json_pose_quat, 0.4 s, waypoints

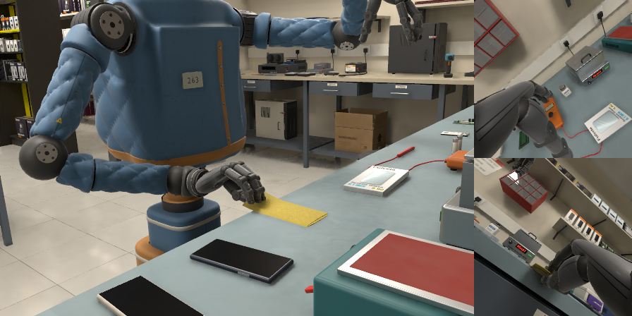R 435 -172 14, 87 0 -50, 50 0 87, 4, tips 25 34 125, 24 53 122, 6 57 124, -13 57 121. L 546 189 328, 0 0 -100, -100 0 0, 96, tips 17 13 122, 29 -106 123, 6 -107 125, -18 -107 121. Camera 987 -849 330, -64 72 -25, 75 66 -4
{"right": {"position": [0.435, -0.172, 0.014], "rotation": [0.355, 0.611, 0.612, 0.355], "gripper": 0.004, "thumb": [0.025, 0.034, 0.125], "index": [0.024, 0.053, 0.122], "middle": [0.006, 0.057, 0.124], "ring": [-0.013, 0.057, 0.121]}, "left": {"position": [0.546, 0.189, 0.328], "rotation": [0.001, 0.707, -0.707, -0.001], "gripper": 0.096, "thumb": [0.017, 0.013, 0.122], "index": [0.029, -0.106, 0.123], "middle": [0.006, -0.107, 0.125], "ring": [-0.018, -0.107, 0.121]}}

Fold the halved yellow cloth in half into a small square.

{"right": {"position": [0.447, -0.175, 0.048], "rotation": [0.317, 0.635, 0.632, 0.311], "gripper": 0.000, "thumb": [0.025, 0.038, 0.124], "index": [0.024, 0.048, 0.120], "middle": [0.006, 0.056, 0.124], "ring": [-0.014, 0.057, 0.121]}}
